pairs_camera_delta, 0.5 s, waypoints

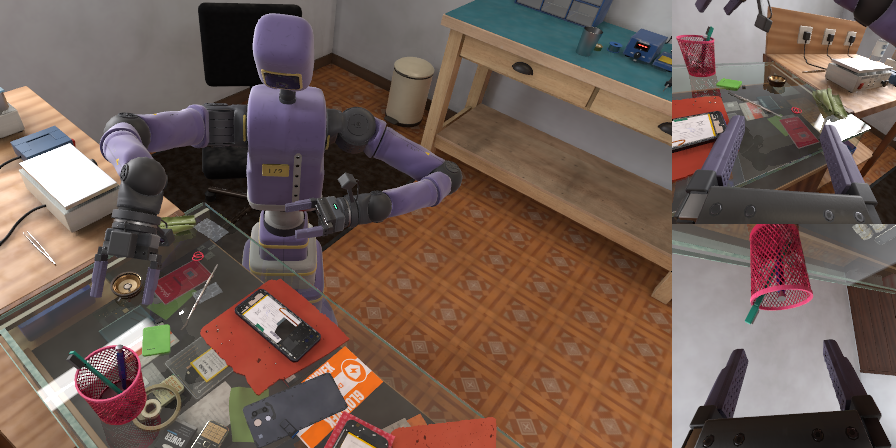R -320 103 732, -14 98 -12, 99 13 -3, 68. L -80 -8 984, -94 16 -29, -32 -68 66, 68. Camera 788, 9 -71 -69

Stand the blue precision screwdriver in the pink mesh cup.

done
